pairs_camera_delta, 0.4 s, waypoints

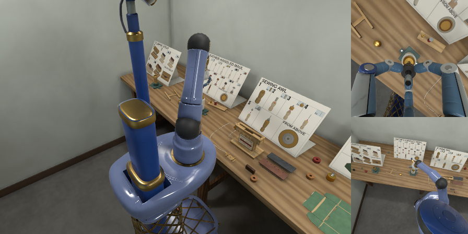R 174 -197 1370, 8 61 79, 75 49 -45, 25, tips 0 -23 132, 17 9 132, -18 8 132. Base. Camera 1659, -3 -80 -60

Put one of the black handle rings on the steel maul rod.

position x=+2 y=+27 z=+22 rotation rx=+12.7 ry=+1.2 rz=-2.1 grip=-14 thumb thumb_x=+0 thumb_y=+3 thumb_z=-1 index index_x=-1 index_y=-2 index_z=-1 middle middle_x=+2 middle_y=+0 middle_z=+0 | base forward=+0 left=+0 turn_left=+0.0
